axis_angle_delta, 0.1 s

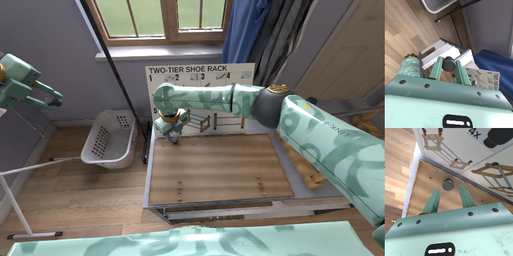R 476 51 69, 1 -1 -100, 64 -77 1, 45. L 469 381 287, 36 -16 -92, 69 -62 37, 30. Base. Camera 123 -4 594, 59 -3 -81, -5 -100 0

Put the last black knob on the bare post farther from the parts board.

right position: 0.1 0.2 -2.1; rotation: -0.26 -0.88 -0.41 0.2
left position: 0.0 0.0 0.0; gripper: 0.0
base: 0.0 0.0 0.0
